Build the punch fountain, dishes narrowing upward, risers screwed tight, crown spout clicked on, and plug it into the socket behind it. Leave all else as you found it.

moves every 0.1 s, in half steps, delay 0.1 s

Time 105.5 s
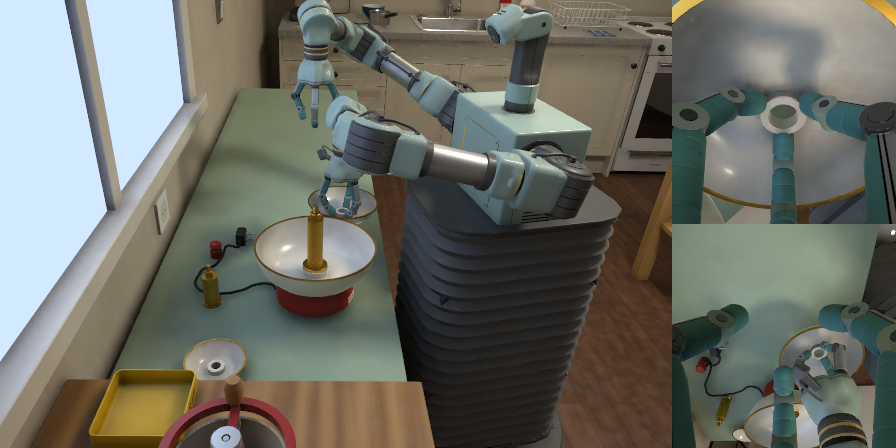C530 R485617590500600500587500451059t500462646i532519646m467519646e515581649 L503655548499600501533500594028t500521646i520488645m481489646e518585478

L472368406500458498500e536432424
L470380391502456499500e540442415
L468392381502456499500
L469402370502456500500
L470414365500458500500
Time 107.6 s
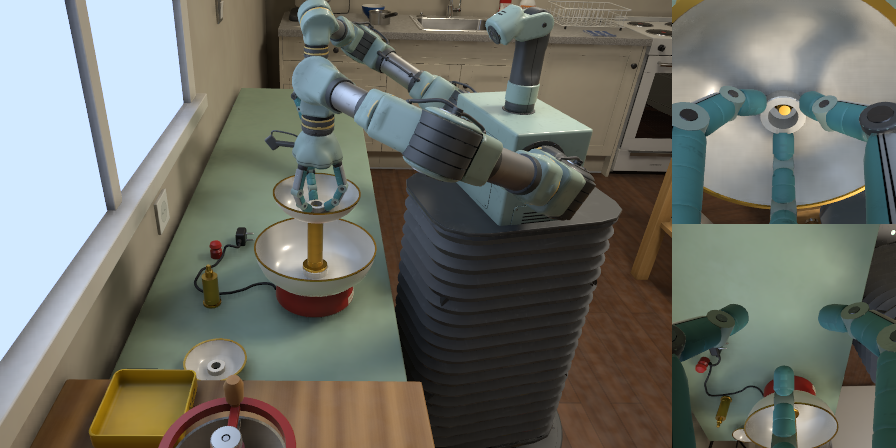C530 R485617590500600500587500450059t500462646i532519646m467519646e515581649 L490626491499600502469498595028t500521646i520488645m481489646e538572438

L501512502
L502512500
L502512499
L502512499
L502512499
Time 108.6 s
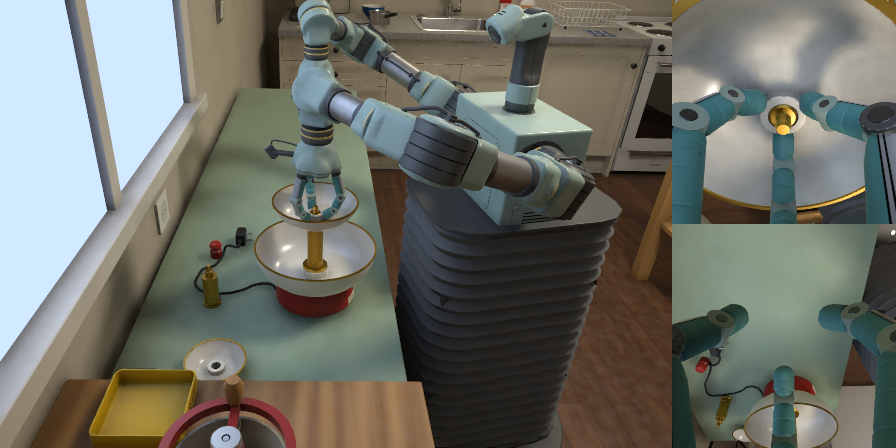C530 R485617590500600500587500451059t500462646i532519646m467519646e515581649 L490630491499600501469499595028t500521646i520489645m482489645e537575438

hold
hold
Li478512488m521514488
hold
hold
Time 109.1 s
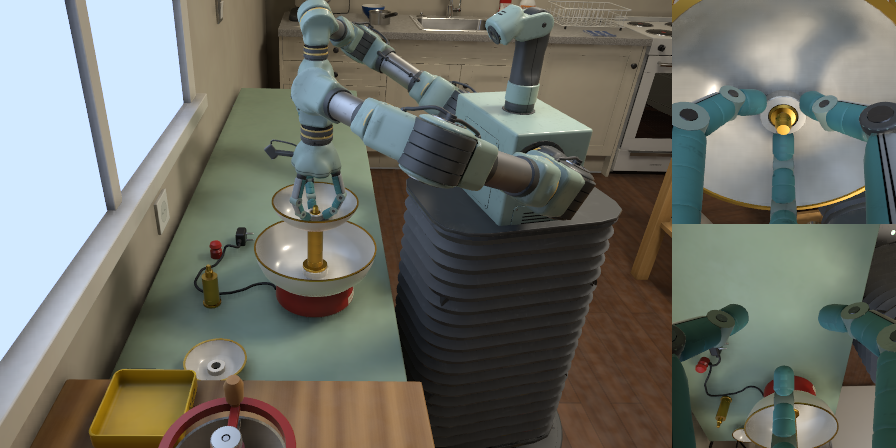C530 R485617590500600500587500451059t500462646i532519646m467519646e515581649 L490630491499600501469499595028t500521646i520489645m481489645e537575438

L504498499t500491497i489507495m511507495
Lt500501500i500501500m501500500
Lt500501500i501500500m499499500
Lt500502500i502499500m498498500
Lt500503500i503498500m497498500
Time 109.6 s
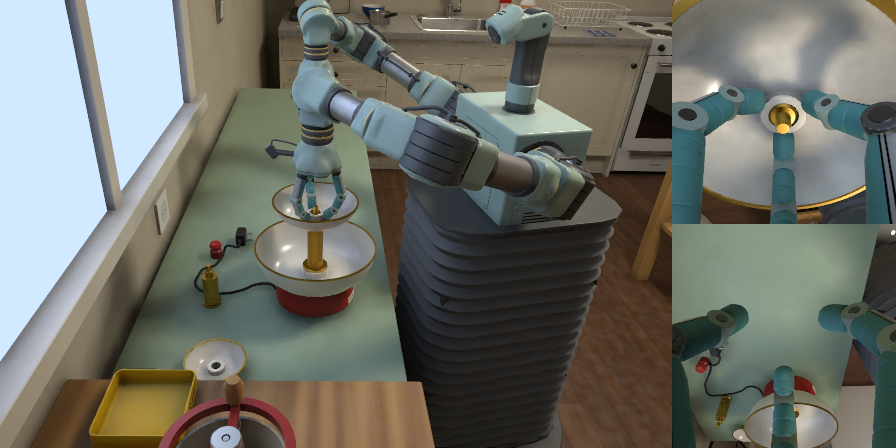C530 R485617590500600500587500451059t500462646i532519646m467519646e515581649 L490630491499600501469499595032t500524646i522488646m480488646e537574438

hold
hold
Lm498499500
Li501499500m498499500
hold
Li501499500
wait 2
L502474499500494500500t500503500i503498500m497498501
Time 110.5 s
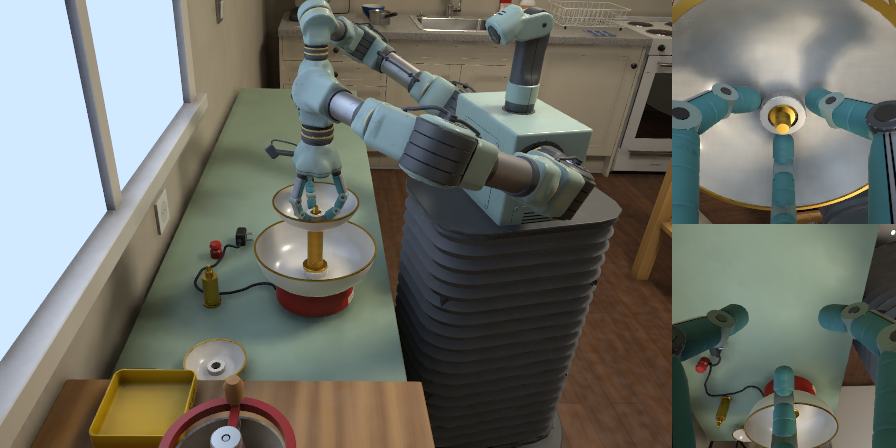C530 R485617590500600500587500450059t500462646i532519646m467519646e515581649 L490630491499600501469499595038t500526646i525486646m477486645e537575438

L501448496500486500500t500504500i504498500m496498501
L495420486500464500500i502499501
L487410470500440500500
L471424443500416500500t500501500
L457446417500400498500
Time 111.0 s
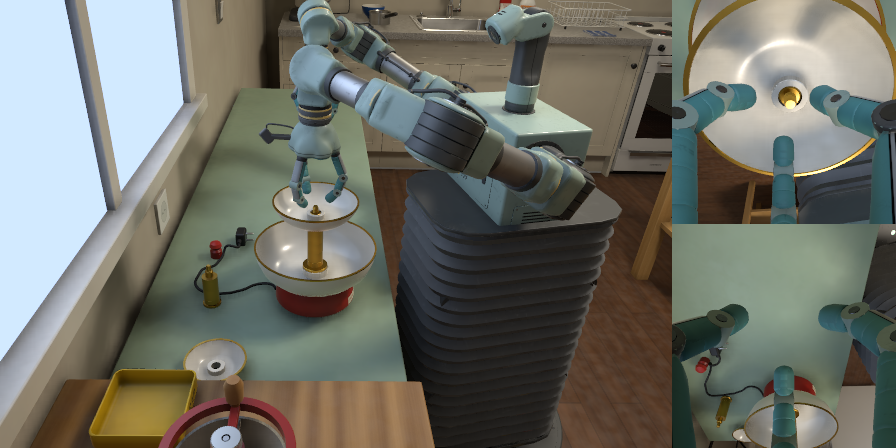C530 R485617590500600500587500451059t500462646i532519646m467519646e515581649 L488617488499600501444499583046t500530646i527484647m473484646e540567440

L446474397500390498500
L440492388500386498500
L438502385500388500500
L439504390498396500500
L451502407498416500500
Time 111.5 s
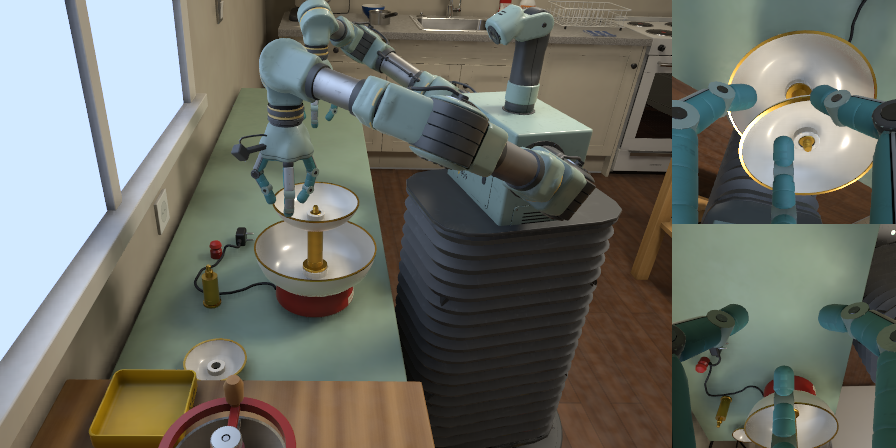C530 R485617590500600500587500451059t500462646i532519646m467519646e515581649 L475615466500600501402500520046t500531646i527484647m473484646e540568439

L464498429498440500500
L480496458498466501500
hold
L500496492500496502500
hold
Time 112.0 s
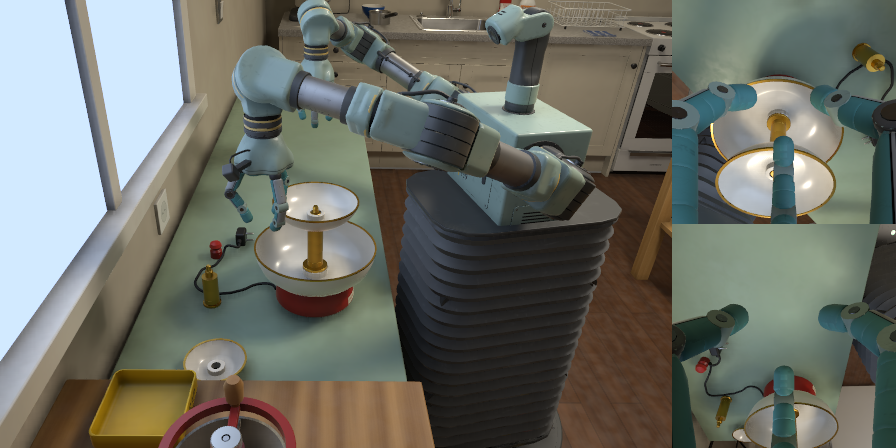C530 R485617590500600500587500451059t500462646i532519646m467519646e515581649 L470615457500600500400500493046t500531646i527484647m473484646e538570440

hold
hold
B500502496
B501508485
B502516469
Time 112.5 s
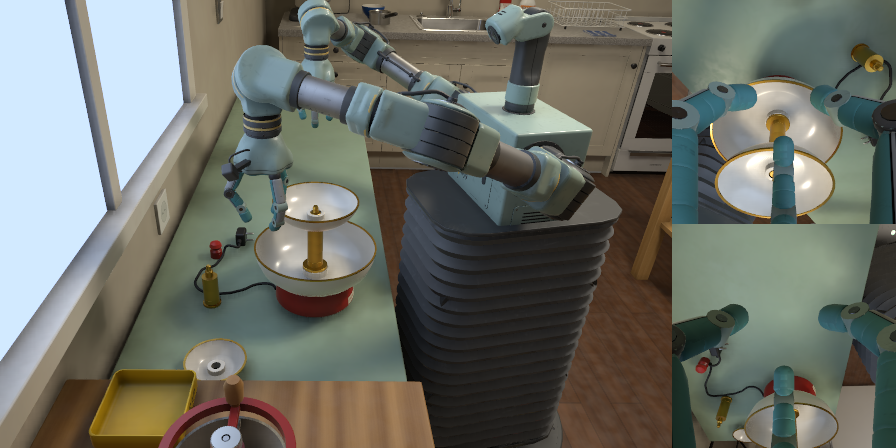C530 R486617591500600500586500449059t500462646i532519646m467519646e517581649 L469614458500600500400500495046t500531646i527484647m473484646e537570440

B502524453
B503530440
B504535432
B505537428
B505536429
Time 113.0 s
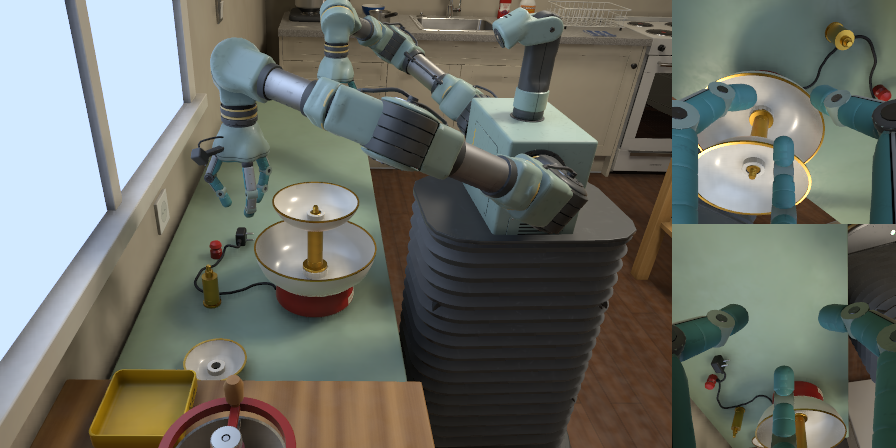C530 R499616598500600500575500434059t500462646i532519646m467519646e536581650 L458614470499600500401499514046t500531646i527484647m473484646e523570440

B504533434
B503528443
B503522456
B502514472
hold
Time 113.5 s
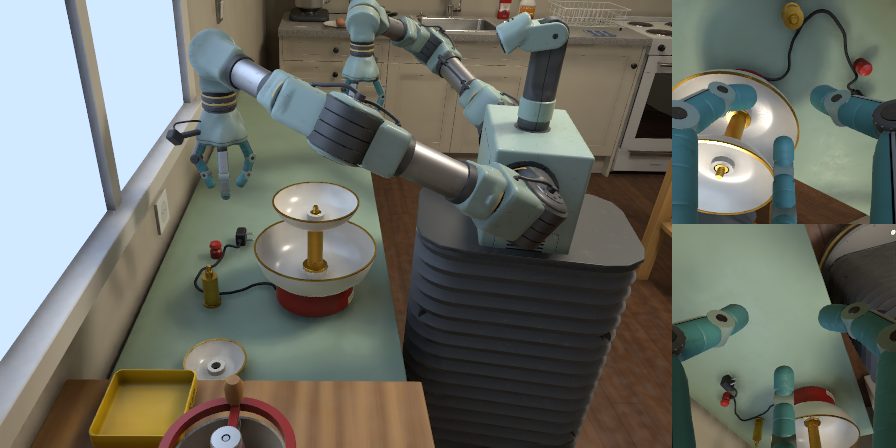C530 R514616603500600500559500420059t500462646i532519646m467519646e565581645 L447615487500600501406500534046t500531646i527484647m473484646e502569445

L503498503
hold
hold
hold
hold
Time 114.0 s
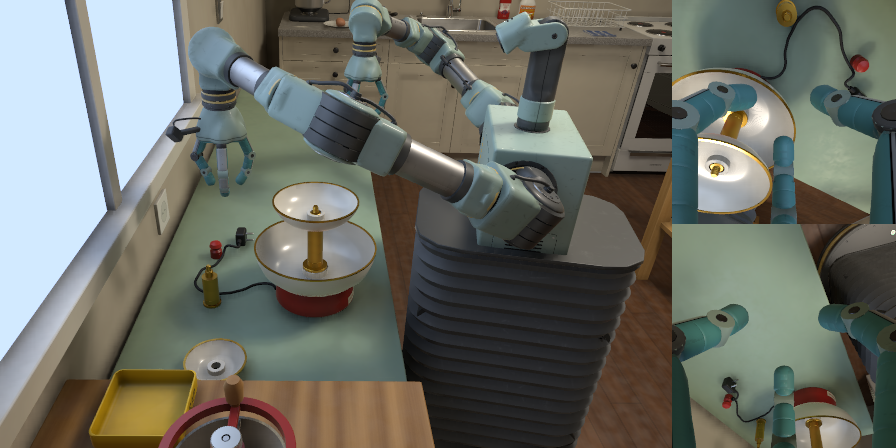C530 R514617604500600500559500420059t500462646i532519646m467519646e565581645 L447615488500600500406500534046t500531646i527484647m473484646e502570445

L496522493500482500500
L490548489500462500500
L481578485500430500500
L474598479500408500500
L473608477500392500500
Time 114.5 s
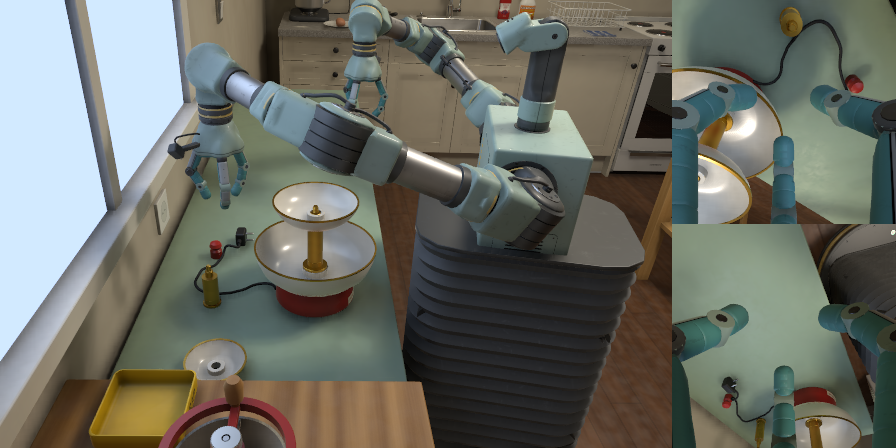C530 R514617603500600500559500420059t500462646i532519646m467519646e565581645 L445623486500600500401500511046t500531646i527484647m473484646e500573443

L473610477500384500500
L473610477500384500500
L472606479500390500500
L476592481502410500500
L481572485502434500500
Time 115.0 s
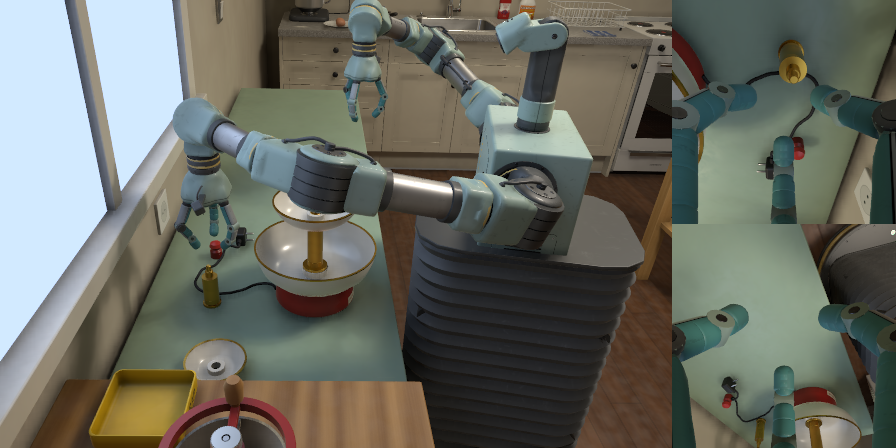C530 R514617603500600500559500420059t500462646i532519646m467519646e565581645 L438647482500600500425500434046t500531646i527484647m473484646e495591440

L490544489502460500500
hold
hold
hold
hold
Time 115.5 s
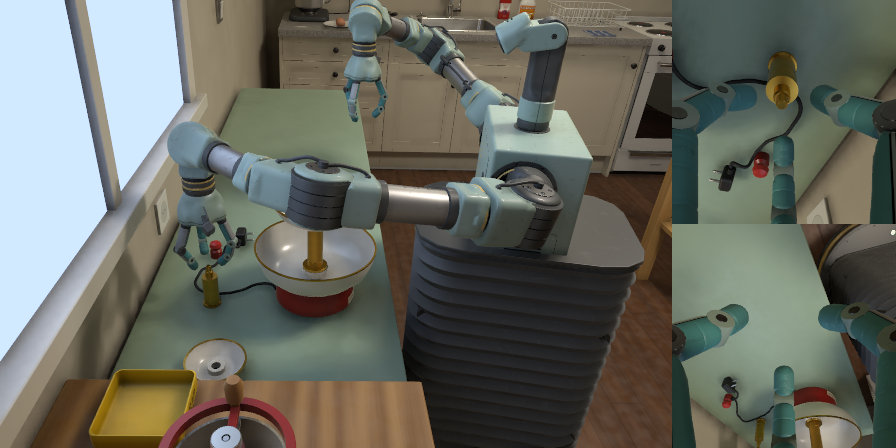C530 R514617603500600500559500420059t500462646i532519646m467519646e565581645 L436653481500600501437501422046t500531646i527484647m473484646e494595439

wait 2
L504518501498500500500
L505542503
L506564501
L504574501500502502500
L502566499
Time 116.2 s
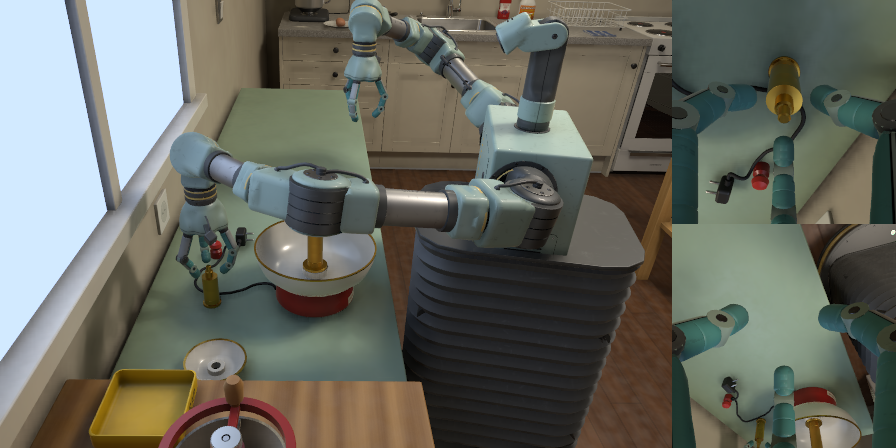C530 R514617603500600500559500420059t500462646i532519646m467519646e565581645 L437660481500600500437500422046t500531646i527484647m473484646e494598439

L502552499
L502530499500500500500
hold
hold
hold
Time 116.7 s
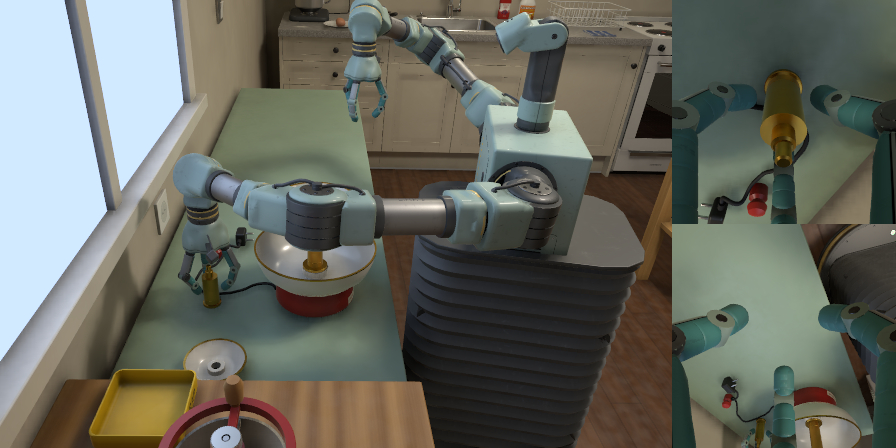C530 R514617603500600500559500420059t500462646i532519646m467519646e565581645 L437668481500600499437500422046t500531646i527484647m473484646e493604439

hold
Lt500496500i496502500m504502500
hold
Lt500496500i496503500m504502500
Lt500496500i496503500m504503500
Lt500496500i496503500m504503500
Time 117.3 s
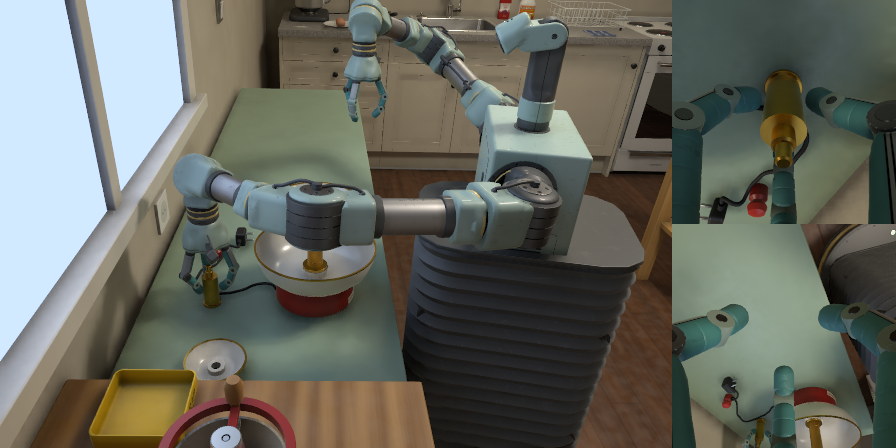C530 R514617603500600500559500420059t500462646i532519646m467519646e565581645 L437668481500600499437500422037t500526646i523487647m477486646e493604439

Lt500496500i495502500
Lt500496500i495502500m504502500
Lt500496500i495502500m504502500
Lt500498499i496502498m503502498
Lt500493497i489506495m510506495
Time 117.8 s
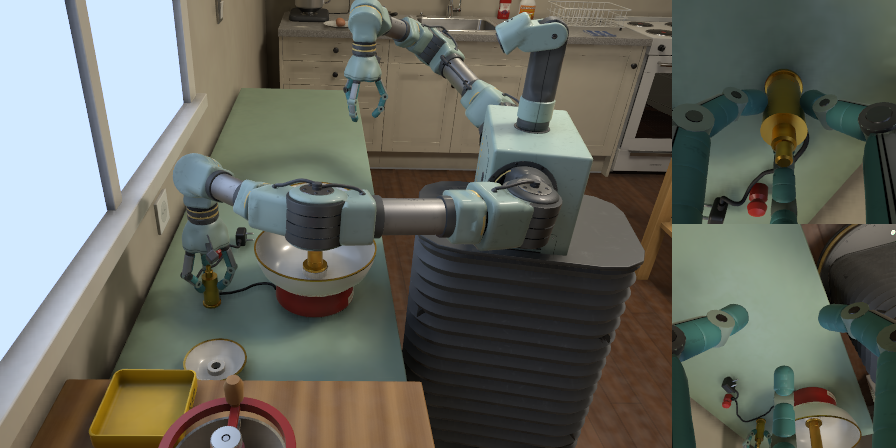C530 R514617603500600500559500420059t500462646i532519646m467519646e565581645 L437668481500600499437500422029t500522647i519489647m480489647e493604439

Lt500487494i483510490m517510491
Lt500485493i482511489m519510490
Li482511490
Lt500486494
hold
hold
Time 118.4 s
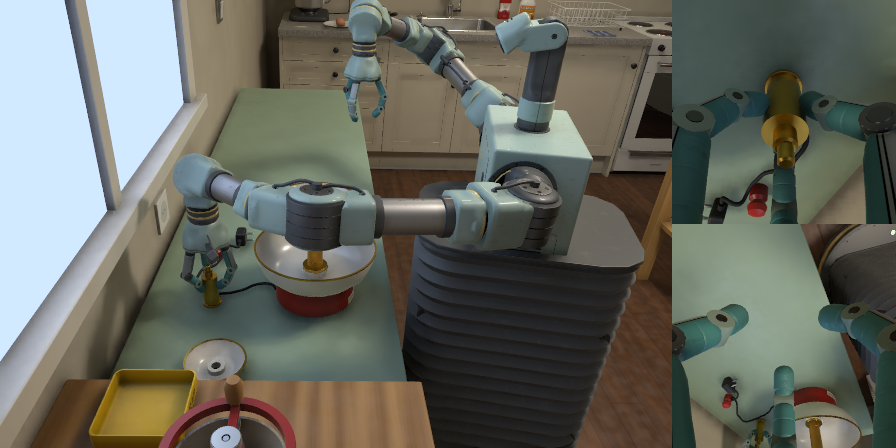C530 R514617603500600500559500420059t500462646i532519646m467519646e565581645 L437668481500600499437500422026t500521646i518490646m481490646e493604439

L502474499500494500500
L504446499500488500500
L508406502500476500500
L512378503500464500500
L518356509500452500500
L526348513500444500500
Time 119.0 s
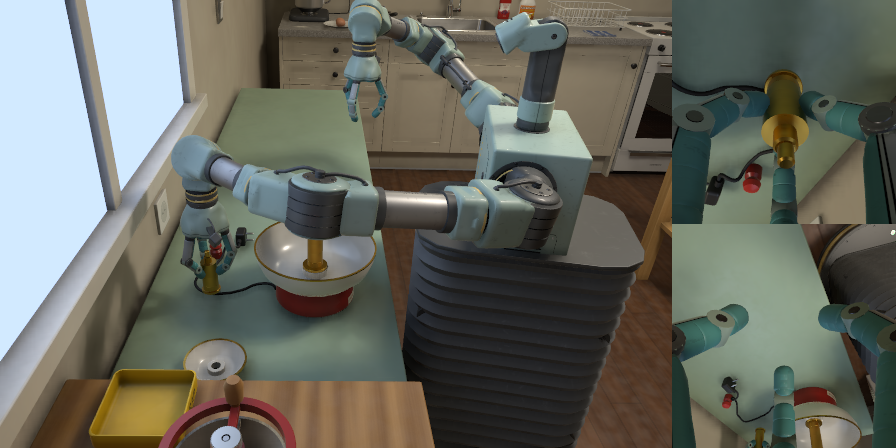C530 R514617603500600500559500420059t500462646i532519646m467519646e565581645 L437657481500600499446499416026t500521646i518490646m481490646e494598439

L537346516500438500500
L547348518500434500500
L559354519500432500500
L571360522500432500500
L592374521500432500500
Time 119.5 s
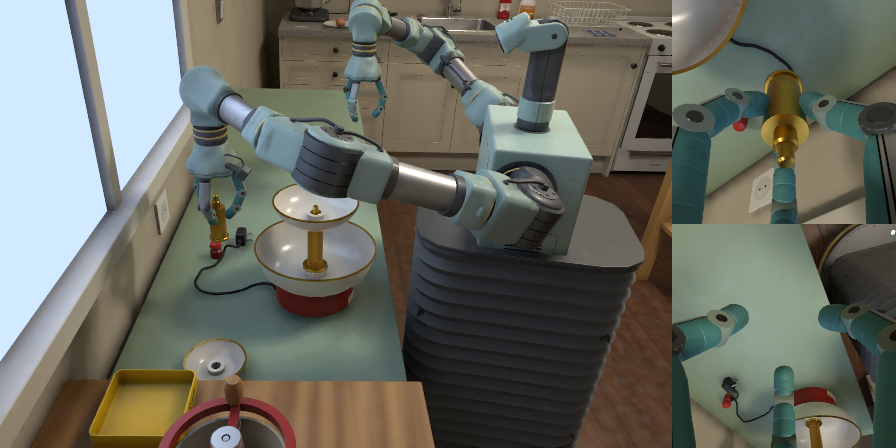C530 R514617603500600500559500420059t500462646i532519646m467519646e565581645 L445624485500600499490499400026t500521646i518490646m481490646e499577441

L609388519500432500500
L629414514500432498500i484511491e528462462
L642440511500434498500e524480453
L648468509499438498500e515504450
L646492508498444500500
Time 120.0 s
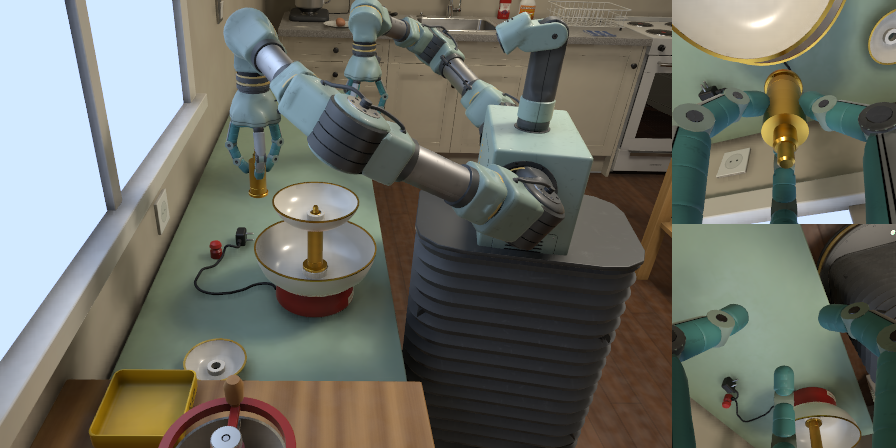C530 R514617603500600500559500420059t500462646i532519646m467519646e565581645 L468605489500600499536499407026t500521646i518490646m482490646e506568433

L624512507498454500500
L594526505500466498500
L559536505500476498500
L532538502500484498500
L516528500
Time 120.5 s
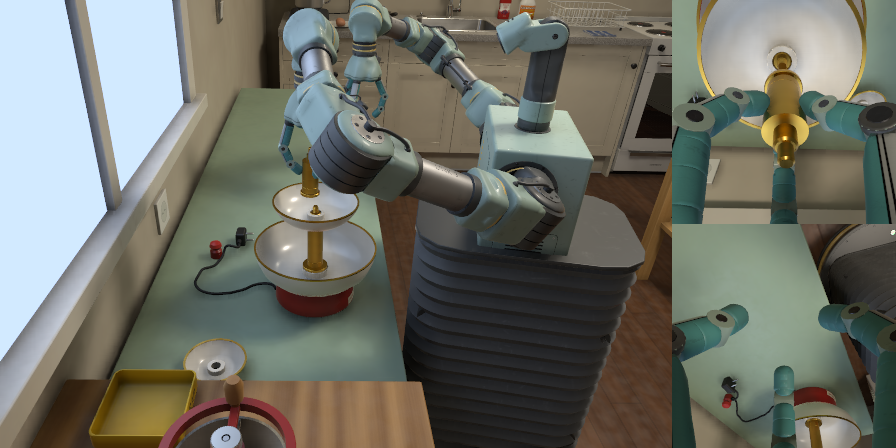C530 R514617603500600500559500420059t500462646i532519646m467519646e565581645 L488608491500600498559499419026t500521646i518490646m482490646e505573428

hold
L504504499
hold
hold
hold
hold
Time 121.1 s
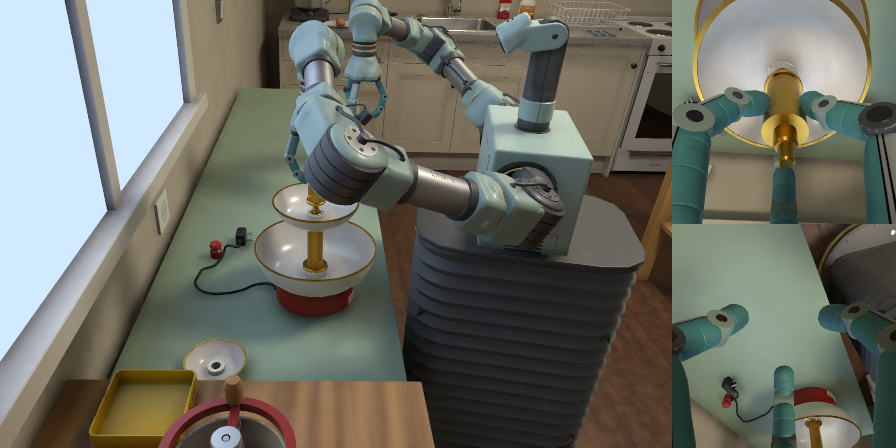C530 R514617603500600500559500420059t500462646i532519646m467519646e565581645 L490611491501600498562498422026t500521646i518490646m482490646e504576427

hold
L500502498500500498500
L500506498
L500510498
L500512498
L500512498t500486493m517510491
L502514499
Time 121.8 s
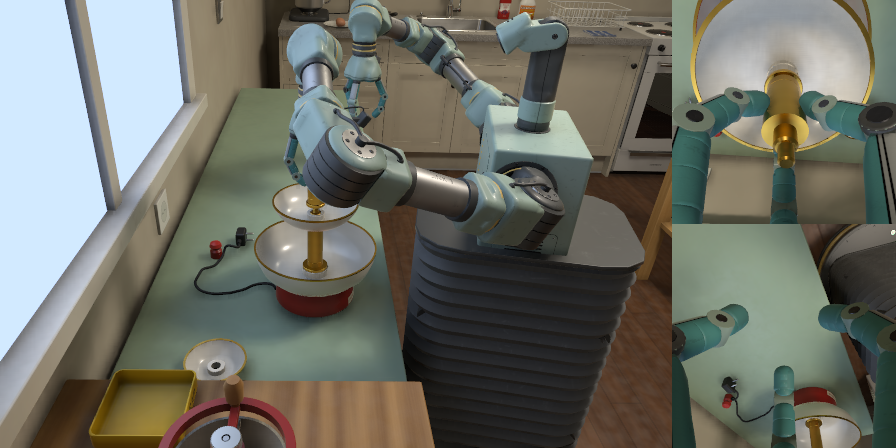C530 R514617603500600500559500420059t500462646i532519646m467519646e565581645 L490613491502600499562498422026t500521646i518490646m482490646e503578427

L502512499
L502512499
hold
L502498499
hold
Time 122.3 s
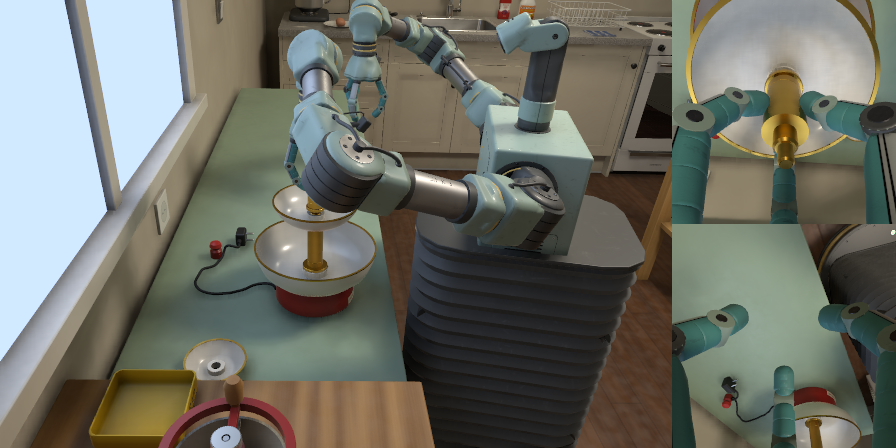C530 R514616603500600500559500420059t500462646i532519646m467519646e565581645 L490615491501600499562498422026t500521646i518490646m482490646e503579427

hold
hold
hold
hold
L500498498500520500500
L500498498500542500500
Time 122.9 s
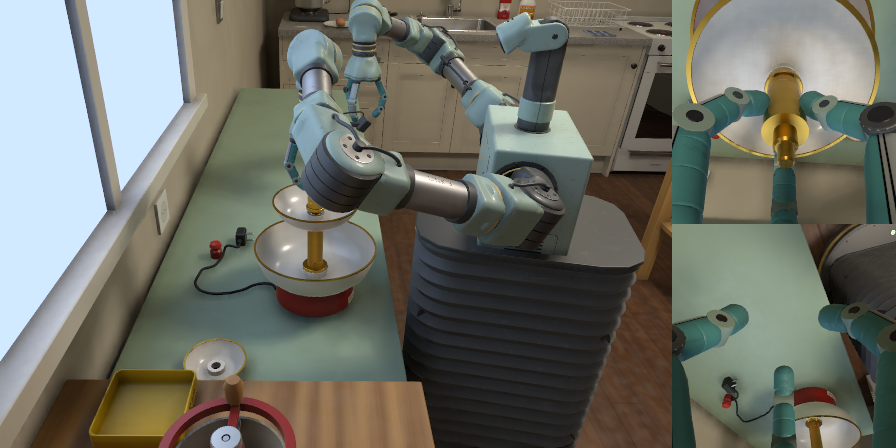C530 R514617603500600500559500420059t500462646i532519646m467519646e565581645 L490615491502600499562498422026t500521646i518490646m482490646e503579427

L502498499500574500500
L502498500500600500500
L502498500500622500500
L502498500500638500500
L502498499500646500500
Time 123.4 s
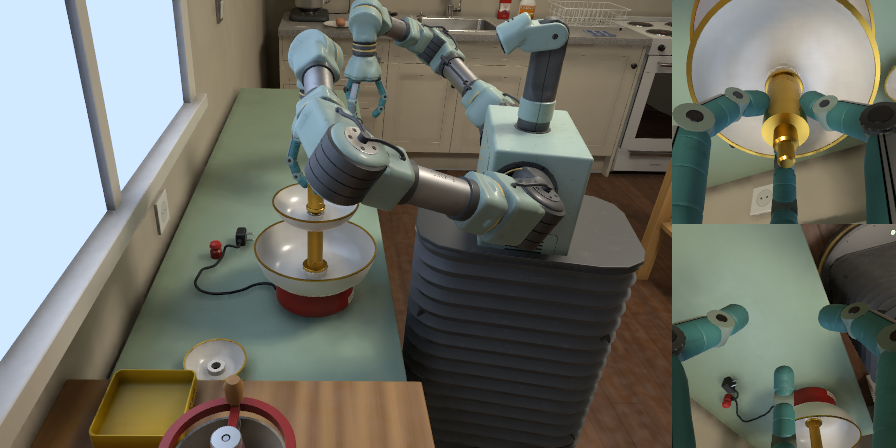C530 R514617603500600500559500420059t500462646i532519646m467519646e565581645 L490615491501600498508498400026t500522646i518490646m482490646e504576427

L502498499500648500500
L504498499500648500500
L504500499502650500500
L504498499502650500500
L504498499502650500500
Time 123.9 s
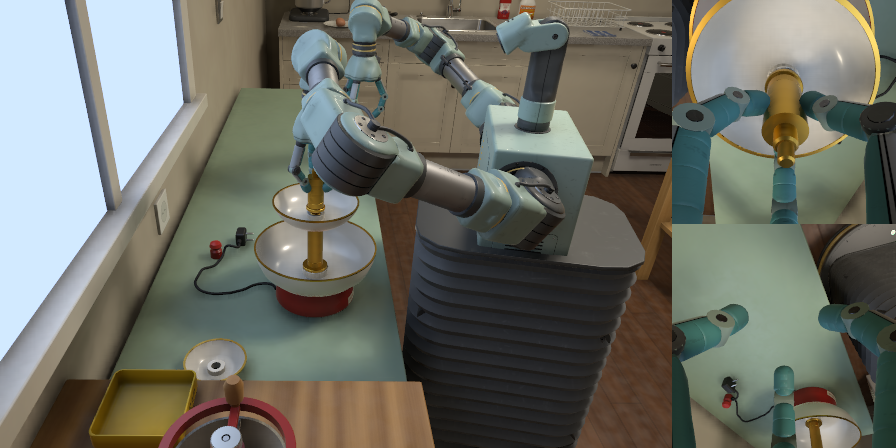C530 R514617603500600500559500420059t500462646i532519646m467519646e565581645 L490615491499600498419498442026t500522646i518490646m482490646e507572426

L504498499500650502500
L504498499500650502500
L502498499500650500500
L502498499500650500500
L502498499500650500500
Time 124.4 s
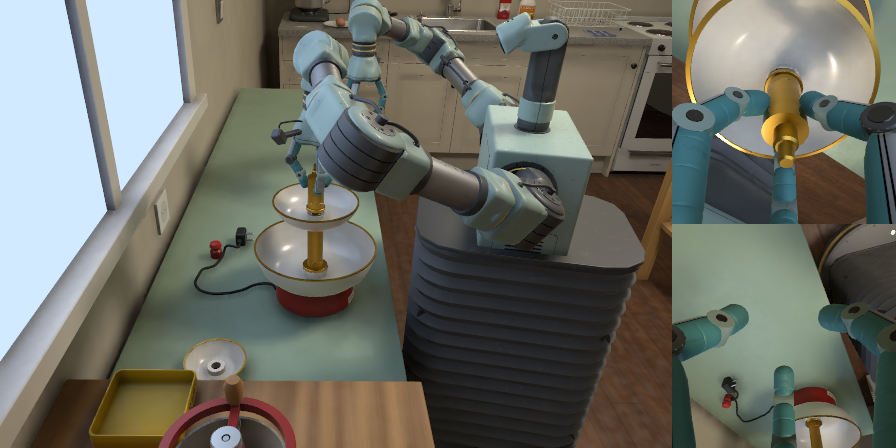C530 R514617603500600500559500420059t500462646i532519646m467519646e565581645 L490615491498600500409498541026t500522646i518490646m482490646e509569424

L502498499502650500500
L502498499502650500500
L502498499500650500500
L502498499500650500500
L502498499500650500500
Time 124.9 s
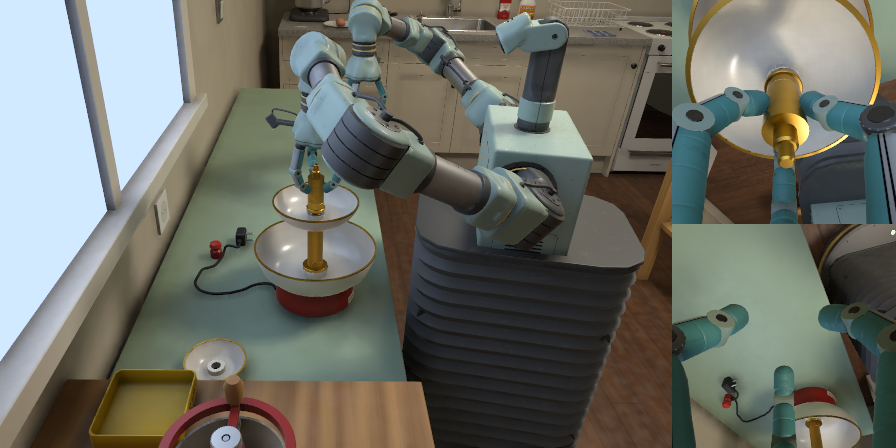C530 R514617603500600500559500420059t500462646i532519646m467519646e565581645 L490615491500600502489498599026t500522646i518490646m482490646e510568423

L502498499502650500500
L502498499502650500500m516511491
L502500499502650500500
L502498499500650500500
L502498499500650500500
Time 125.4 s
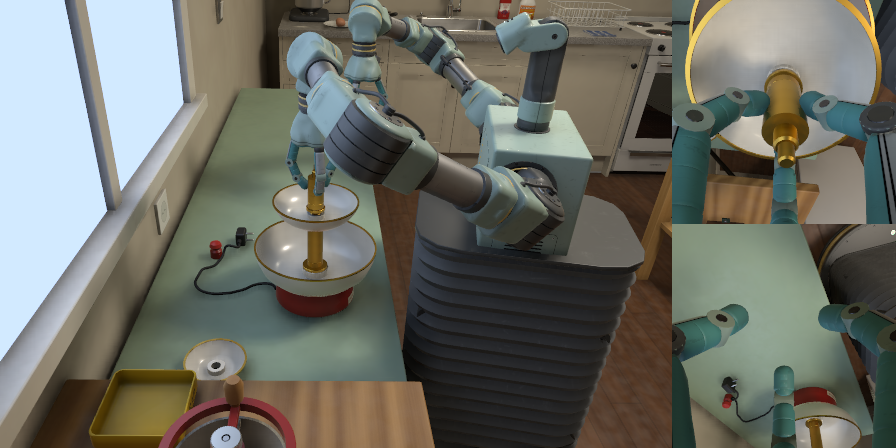C530 R514617603500600500559500420059t500462646i532519646m467519646e565581645 L490616491502600502586497551026t500522646i518490646m482490646e511566424

L502498499500646500500
L502498499500630500500
L502498499500608500500
L502498499500572500500
hold
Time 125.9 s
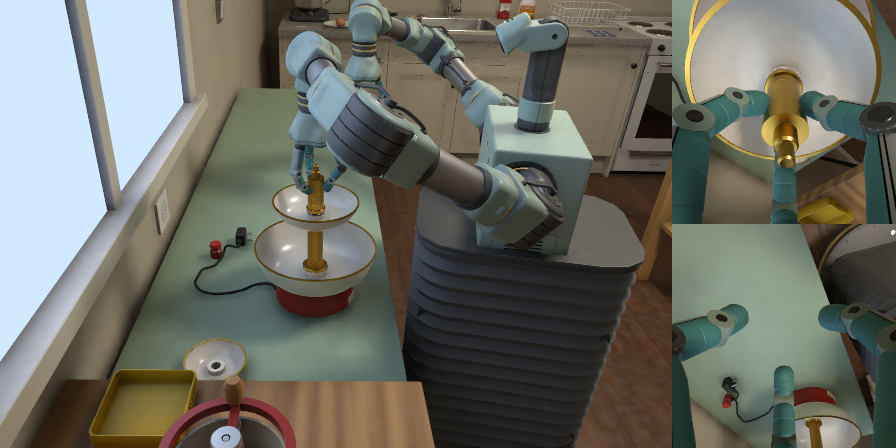C530 R514617603500600500559500420059t500462646i532519646m467519646e565581645 L490616491503600500596497474026t500522646i518490646m482490646e511564425

hold
hold
hold
Li485512491m517510491
Lt500492497i492506496m509505496
L503498497500498500500t500499500i499500500m501500500
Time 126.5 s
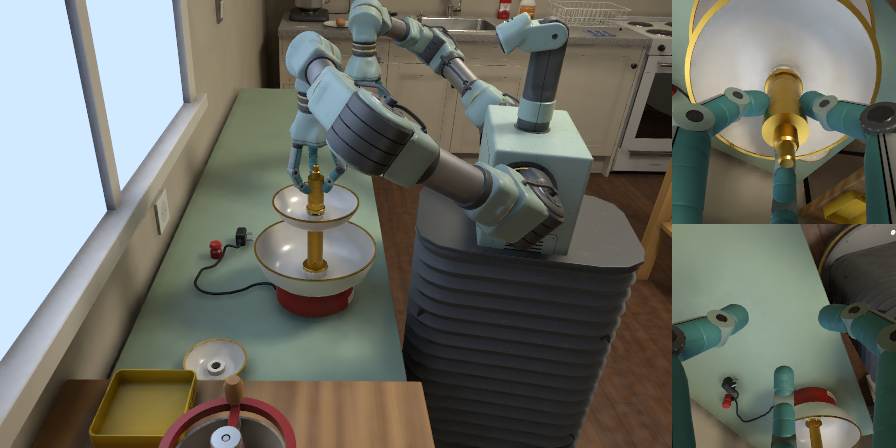C530 R514617603500600500559500420059t500462646i532519646m467519646e565581645 L490616491503600499593497464026t500522646i518490646m482490646e511564425

L502498499500494500500t500502500i501499500m499499500
L502500499500488500500t500503500i502499500m498499500
L500500498500474500500t500503500i502499500m497499500
L502500499500452500500t500502500
L502498499500422502500t500500499i501499500
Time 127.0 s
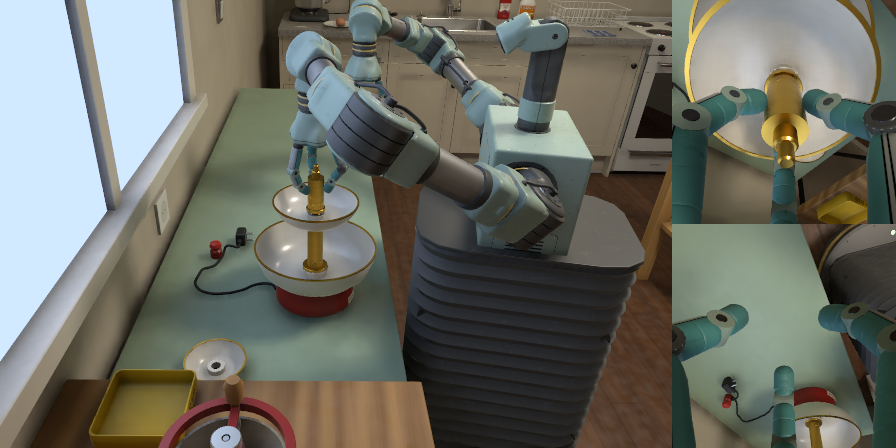C530 R514617603500600500559500420059t500462646i532519646m467519646e565581645 L490616491503600499595497469032t500525646i521489646m479488646e511564425

L502498499498390501500t500501500i502498500m498499500
L503498497498364501500i502498500
L502498499498350500500t500502501m499499500
L500498498498344501500m499499500
L502498499498344501500
